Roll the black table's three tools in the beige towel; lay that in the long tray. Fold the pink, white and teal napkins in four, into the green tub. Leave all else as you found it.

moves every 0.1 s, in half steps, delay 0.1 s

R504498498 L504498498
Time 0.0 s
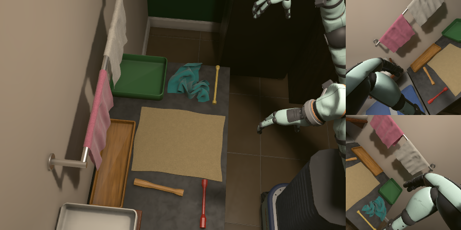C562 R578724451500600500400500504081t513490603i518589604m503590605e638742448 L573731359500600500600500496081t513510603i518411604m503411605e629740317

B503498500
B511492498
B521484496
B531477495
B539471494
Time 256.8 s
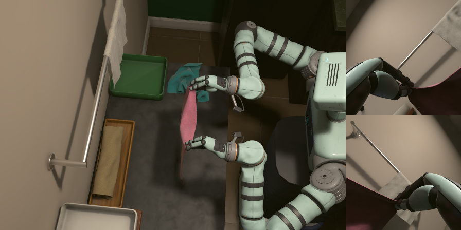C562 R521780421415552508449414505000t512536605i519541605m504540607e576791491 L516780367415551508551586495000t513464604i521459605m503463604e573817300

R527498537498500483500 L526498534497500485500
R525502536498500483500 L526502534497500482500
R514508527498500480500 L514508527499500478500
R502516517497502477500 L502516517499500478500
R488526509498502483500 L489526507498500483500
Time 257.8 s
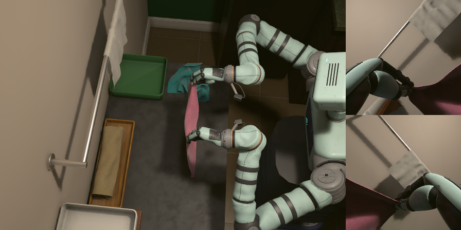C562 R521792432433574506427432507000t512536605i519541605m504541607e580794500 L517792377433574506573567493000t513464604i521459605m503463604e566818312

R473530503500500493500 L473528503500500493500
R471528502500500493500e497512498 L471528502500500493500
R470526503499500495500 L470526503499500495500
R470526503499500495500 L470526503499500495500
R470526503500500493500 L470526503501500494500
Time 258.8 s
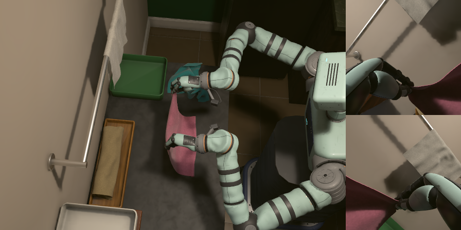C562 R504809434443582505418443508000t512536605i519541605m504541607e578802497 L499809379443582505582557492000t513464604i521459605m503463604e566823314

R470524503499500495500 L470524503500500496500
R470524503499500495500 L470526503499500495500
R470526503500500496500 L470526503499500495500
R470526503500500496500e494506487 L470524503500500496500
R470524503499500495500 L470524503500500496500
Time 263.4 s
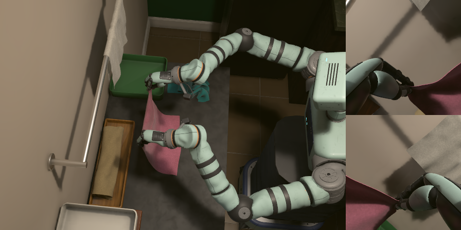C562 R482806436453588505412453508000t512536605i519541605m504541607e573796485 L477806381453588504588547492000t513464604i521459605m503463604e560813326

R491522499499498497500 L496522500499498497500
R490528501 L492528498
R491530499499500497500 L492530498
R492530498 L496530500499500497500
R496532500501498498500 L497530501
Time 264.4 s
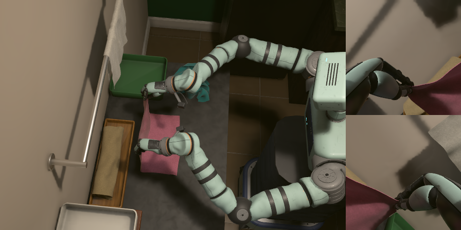C562 R478824435456590503410456507000t512536605i519541605m504541607e572805484 L474824380457590503590543493000t513464604i521459605m503463604e561821326

R505532499499500497500 L505532499501500498500
R508530498 L508532498
R517526498e502512508 L518526497e506514490
R526520499499498502500e505510515 L526520495499498502500e507514483
R532514498e506512517 L533516496
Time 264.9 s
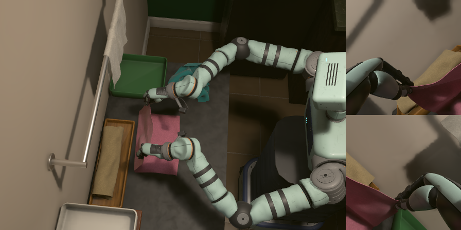C562 R480833434457590503410457507000t512536605i519541605m504541607e572809485 L476833379457590503590543494000t513464604i521459605m503463604e563826323

R534514497 L536512498
R534514497500500500500 L536512498
R533512496 L534512497500500500500
R532516498502500501500 L533516496
R529518498501500503500 L530520497499498502500
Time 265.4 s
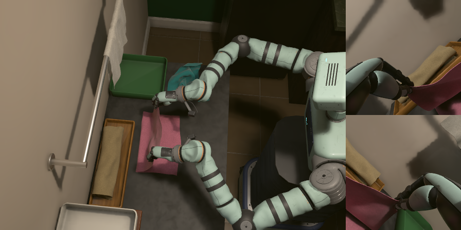C562 R489837433456590503410456506000t512536605i519541605m504541607e574813490 L485837378456590503590544494000t513464604i521459605m503463604e566831318

R529520498 L529520498501498503500
R529520498499498502500 L529520498501500503500
R527522497 L530522497
R527522497501500503500 L529524498499500502500
R527524497 L527524497
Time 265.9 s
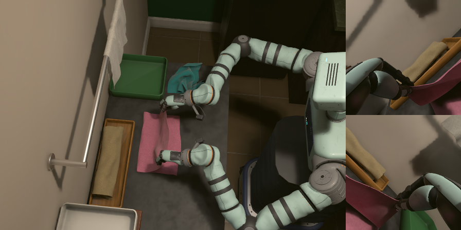C562 R496844433454589502411454505000t512536605i519541605m504541607e577818494 L493844378454589503589546495000t513464604i521459605m503463604e570837314

R524524498501500503500e506512506 L525524496501498503500e513514489
R524526498 L524524498
R524526498501500503500 L523526500501500503500
R520524498500500504500 L522524499501500503500
R517522498 L517520498500500504500
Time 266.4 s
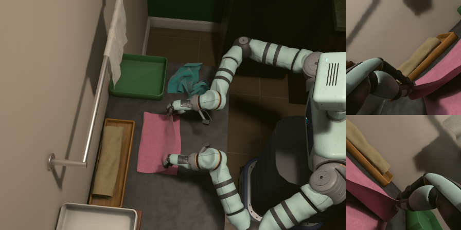C562 R502851432451587503413451505000t512536605i519541605m504541607e579823496 L499851377452587503587548495000t513464604i521459605m503463604e575842311

R514516499501500503500 L513516498
R510510499 L509510501
hold
hold
L503496499
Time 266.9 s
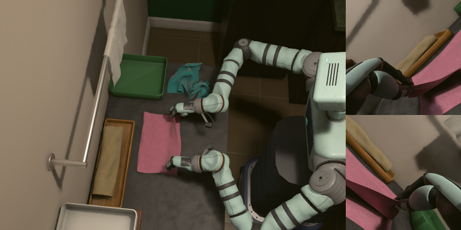C562 R504855432450586503414450505000t512536605i519541605m504541607e580826497 L501855377450587503587550495000t513464604i521459605m503463604e577846310

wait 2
R504500500 L504500500501500503500
R508504502501500503500 L507504500
R510510503500500504500 L509508501500500504500
R511512502500500504500 L512512500500500504500
R511512502500500504500 L512514500500500504500
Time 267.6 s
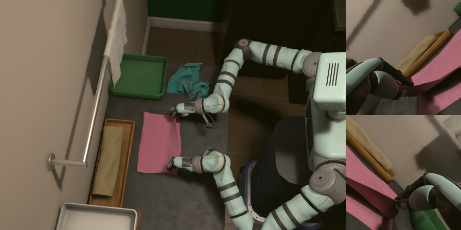C562 R505857432449586503414448505000t512536605i519541605m504541607e581828498 L502856377448586503586552495000t513464604i521459605m503463604e579847309

R509514501500500504500 L510514499500500504500
R509514501501500505500 L510514499500500504500
R509514501501500505500 L509514501501500505500
R509512501500500504500 L507512500501500505500
R506510501500500504500e500504500 L507510500500500504500
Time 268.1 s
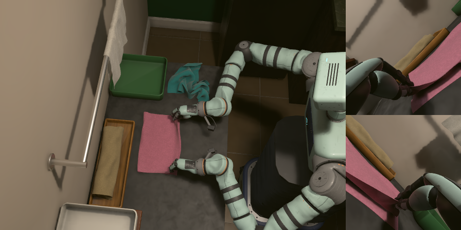C562 R507861432445583503417445504000t512536605i519541605m504541607e583832498 L504861377445583503583555496000t513464604i521459605m503463604e582850308

R504508500 L505508499
R504504500 L503506499499500502500e499496497
L503500499
hold
R502498501
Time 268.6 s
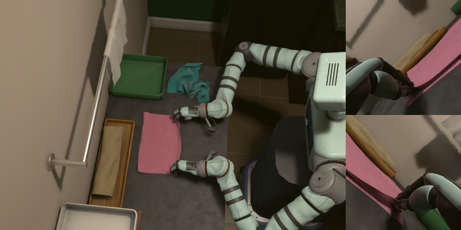C562 R508864432443582503418443505000t512536605i519541605m504541607e583833498 L505864376443582503582557495000t513464604i521459605m503463604e583851307

hold
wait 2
Rt503516493i497489495m500493495 Lt501487495i496509496m501502499
R504496500t502504497i499501499m499502497 Lt500498498i497501499m500494501
Rt501491499i499511500m499513500 Lt500510500i498490500m500484501
Rt500486500i498515501m499512500 Lt500515501i498488500m500485501
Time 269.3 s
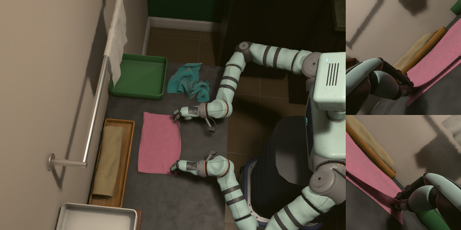C562 R508864432443582503418443505000t512536605i521540605m505543607e583833498 L505864376443582503582557495000t513463604i520458606m503462605e583851307

Rt501484500i499515500m499513499 Lt500516501i498485500m501487500
Rt500490500i498509500m500506498 Lt500509501i499491500m501492500
Rt500496500i498503500m500503499 L504496500t500504500i499496500
Rt500497500i499500500 Lt500503500
Rt500497501 Lt500503500
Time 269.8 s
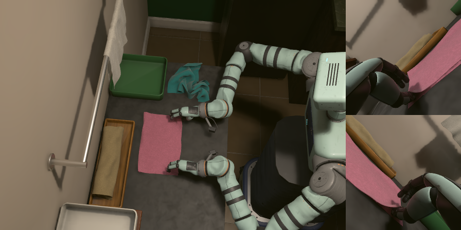C562 R508863432443582503418443505021t513523604i518557605m503557605e583833498 L505863376443582503582557495021t513476604i518443605m504444605e583851307

hold
Lt500503501
R504496500t500496501 L503496499
L504496500t500504501
R504496500 L506496501
R507494500 L506494501
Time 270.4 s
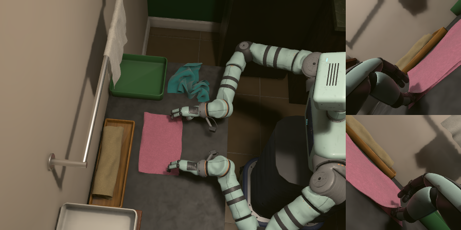C562 R508863433443582503418443505022t513523605i518557605m503557605e583833499 L506863376443582503582557495022t513478604i518443605m504443605e583851307

L504494500
R504496500t501497500 L504494500t499502500
R504494500 L507496500
R507494500t501498500 L507496500t499500500
Rt500501500 L504494500t500499500
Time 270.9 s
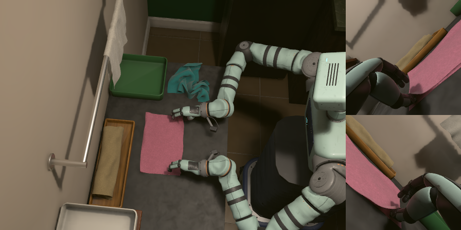C562 R509863432443582503418443505025t513520605i518557605m503557605e583833499 L507863376443582503582557495024t512480605i518443605m504443605e583851307

R504496500 Lt500498500
Rt499502500 L504496500
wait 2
Rt500501500
R503496499
hold
R506496501t500495500i500505500m500505500 L504496500t500505500i500495500m500495500
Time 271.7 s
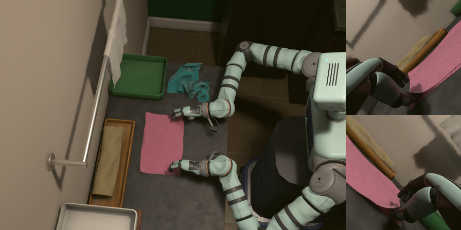C562 R510862432443582503418443505023t513522605i518557605m503557605e584833499 L507862376443582503582557495023t512478605i518443605m504443605e583851307

R511496502t500494500i500506500m500506500 L510496499501500498500t500506500i500494500m500494500
R518494501t500494500 L517494498
R525490501499500497500 L524490498499500497500m500497500
R524488503500498493500 L525486496499502495500
R519484504501494491500 L523482497499504490500
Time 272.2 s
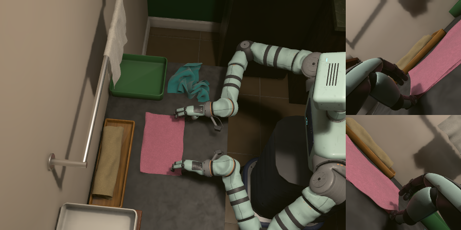C562 R514861433444583503417444504035t512516605i518563605m503563605e585834500 L511861376444583503583556495034t512484605i518437605m504437605e585852306

R512478503502492489500 L518480497499506490500
R508474502500490488500 L515476495499508490500
R506472501499488490500e498462515 L512472495499510490500
R506470501501488491500 L509470496499508490500
R504470500501490491500 L506470497498508492500e487470490
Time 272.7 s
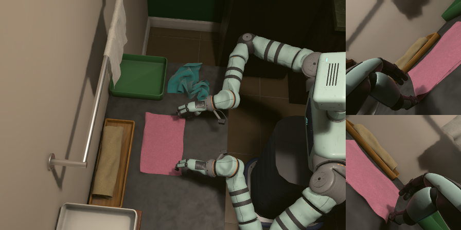C562 R517856433453588498412452496035t512515605i518563605m503563605e585827505 L515856375453588506587547488035t512484605i518437605m504437605e584848303

R503474502500492493500 L505474499500506493500e489472491
R502478501499494495500 L504478498501504494500
R502482501499496497500 L503482499500504496500
R502490501501498498500 L503488499
R502494501
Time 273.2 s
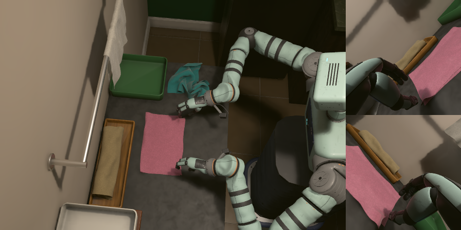C562 R517851433457590495410457491035t512515605i518563605m503563605e585820507 L516851374458591508589542484035t512484605i518437605m504437605e582842300

hold
hold
L502496501
B503500500
B513500500
B527500500
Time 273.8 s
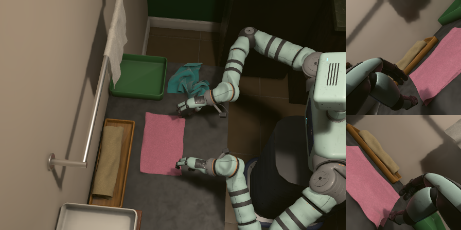C562 R517850433457590496410457491035t512515605i518563605m503563605e585820507 L516850374458590508589543484035t512484605i518437605m504437605e581842300

B539500499
B547500499
B550500499
B549500500
B544500500
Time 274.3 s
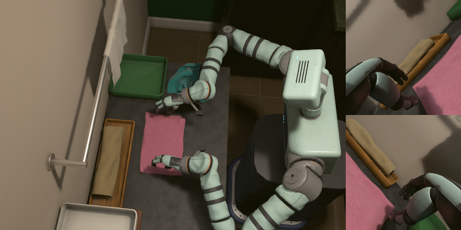C562 R492851436458591496410458491035t512515605i518563605m503563605e564820509 L491851377459591508589542484035t512484605i518437605m504437605e560842303

B534500499
B521500499
hold
hold
hold
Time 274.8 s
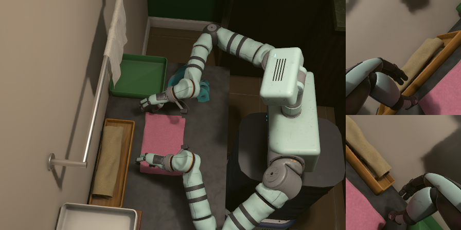C562 R480851437458591496410458491035t512515605i518563605m503563605e549820511 L479851378458591508589542484035t512484605i518437605m504437605e545842304

hold
hold
hold
hold
hold
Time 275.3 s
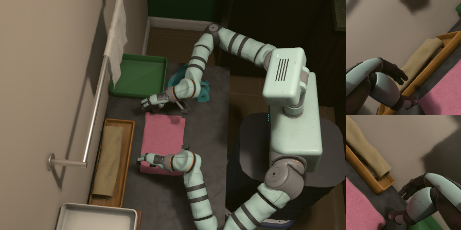C562 R480851437458591496410458491035t512515605i518563605m503563605e549820511 L479851378459591508589542484035t512484605i518437605m504437605e545842304

hold
hold
R499494497501494498500t500498500i500503500m500503500 L504492500498506499500t500503500i500497500m500498500
R498488492502486497500 L510486503498514496500
R498482487503478495500t500498500 L515482506496522495500i500498500m500498500
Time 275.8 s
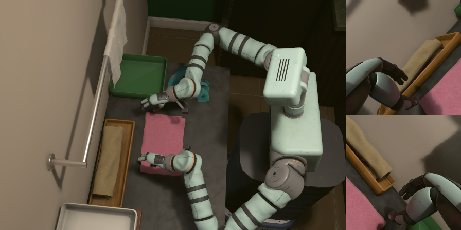C562 R480850437459591495410458488037t512515605i518564605m503564605e549820511 L480850379459591509589542480037t512485605i518436605m504436605e545841303

R499480486506472494500 L519482507494528494500
R500480484507470492500 L519482507495530493500
R498482483505470491500 L518482508495530493500
R497484482505470491500 L519484511493530491500
R498488483505470491500 L519488511493528491500
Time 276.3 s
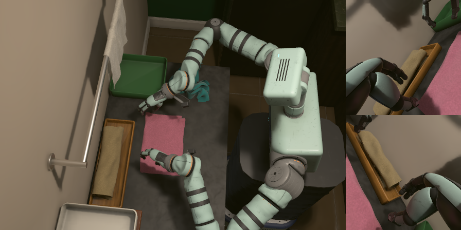C562 R479846432467594490414466462040t512513605i518566605m503566605e548812512 L484846381468594513583535455040t512487605i518435605m504434605e545833298

R498490483504472493500 L521490512495528493500
R499490481506472494500 L520492514495530493500
R499492481506470494500 L520492514495530493500
R499494481504470493500 L521494515492530493500
R500494479506472494500 L523496516491530495500
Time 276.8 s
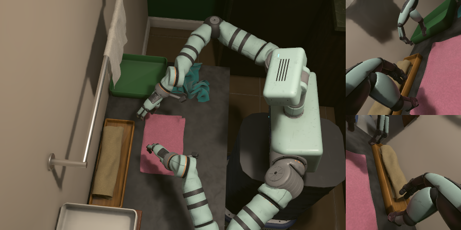C562 R479845427477596488426474438040t512513605i518566605m503566605e546807510 L490844384479596515569526432040t512487605i518435605m504434605e544827296

R500498479508472498500 L522498518493530496500
R500500479507472500500 L523502520494530499500
R502504480507474500500e485498478 L525504521494530499500
R503506479508474498500e485502475 L525506521492528498500
R502506478508474498500 L524508523491528499500
